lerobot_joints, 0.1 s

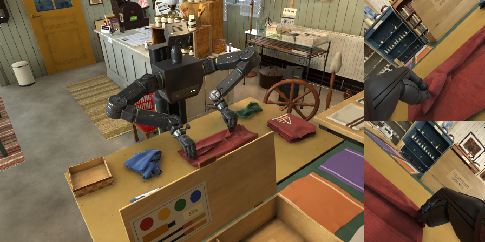R joints 97 61 -122 126 8 -58 100, 535 -214 35, 41 2 -91, 91 4 41, 0, tips 13 33 105, 18 43 106, 4 41 106, -11 38 102, -23 40 92. L joints 114 24 -132 133 34 -78 129, 466 75 47, 28 1 -96, -96 -4 -28, 0, tips 13 -36 104, 19 -42 106, 3 -40 106, -11 -38 102, -24 -40 92. Torso joints 609. Base. Camera 1461 -759 888, -76 40 -52, 51 86 -8
{"right_j1.pos": 96.9, "right_j2.pos": 60.8, "right_j3.pos": -121.6, "right_j4.pos": 126.1, "right_j5.pos": 7.5, "right_j6.pos": -58.1, "right_j7.pos": 100.0, "right_grip.pos": 0, "right_thumb_x.pos": 13.3, "right_thumb_y.pos": 32.6, "right_thumb_z.pos": 104.6, "right_index_x.pos": 18.0, "right_index_y.pos": 43.5, "right_index_z.pos": 105.9, "right_middle_x.pos": 3.7, "right_middle_y.pos": 41.4, "right_middle_z.pos": 106.0, "right_ring_x.pos": -10.8, "right_ring_y.pos": 38.4, "right_ring_z.pos": 101.8, "right_little_x.pos": -22.9, "right_little_y.pos": 40.0, "right_little_z.pos": 91.9, "left_j1.pos": 114.1, "left_j2.pos": 23.7, "left_j3.pos": -131.7, "left_j4.pos": 133.0, "left_j5.pos": 33.6, "left_j6.pos": -78.2, "left_j7.pos": 128.5, "left_grip.pos": 0, "left_thumb_x.pos": 12.9, "left_thumb_y.pos": -36.3, "left_thumb_z.pos": 104.1, "left_index_x.pos": 18.9, "left_index_y.pos": -42.3, "left_index_z.pos": 105.6, "left_middle_x.pos": 3.2, "left_middle_y.pos": -39.6, "left_middle_z.pos": 105.9, "left_ring_x.pos": -10.8, "left_ring_y.pos": -38.4, "left_ring_z.pos": 101.8, "left_little_x.pos": -23.6, "left_little_y.pos": -39.7, "left_little_z.pos": 91.6, "t1.pos": 609.1, "forward.pos": 0.0, "left.pos": 0.0, "turn_left.pos": 0.0}

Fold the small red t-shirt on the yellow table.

{"right_j1.pos": 96.7, "right_j2.pos": 60.7, "right_j3.pos": -121.6, "right_j4.pos": 125.9, "right_j5.pos": 7.2, "right_j6.pos": -58.0, "right_j7.pos": 100.2, "right_grip.pos": 0, "right_thumb_x.pos": 18.8, "right_thumb_y.pos": 72.2, "right_thumb_z.pos": 77.8, "right_index_x.pos": 15.0, "right_index_y.pos": 18.1, "right_index_z.pos": 91.7, "right_middle_x.pos": 4.4, "right_middle_y.pos": 28.1, "right_middle_z.pos": 97.7, "right_ring_x.pos": -10.8, "right_ring_y.pos": 38.2, "right_ring_z.pos": 101.7, "right_little_x.pos": -23.2, "right_little_y.pos": 40.2, "right_little_z.pos": 91.8, "left_j1.pos": 113.7, "left_j2.pos": 23.6, "left_j3.pos": -131.9, "left_j4.pos": 132.7, "left_j5.pos": 33.2, "left_j6.pos": -78.2, "left_j7.pos": 128.7, "left_grip.pos": 0, "left_thumb_x.pos": 18.9, "left_thumb_y.pos": -74.0, "left_thumb_z.pos": 77.6, "left_index_x.pos": 13.8, "left_index_y.pos": -16.6, "left_index_z.pos": 90.3, "left_middle_x.pos": 5.0, "left_middle_y.pos": -26.6, "left_middle_z.pos": 98.1, "left_ring_x.pos": -10.7, "left_ring_y.pos": -38.7, "left_ring_z.pos": 102.2, "left_little_x.pos": -23.5, "left_little_y.pos": -40.4, "left_little_z.pos": 91.5, "t1.pos": 609.1, "forward.pos": 0.0, "left.pos": 0.0, "turn_left.pos": 0.0}
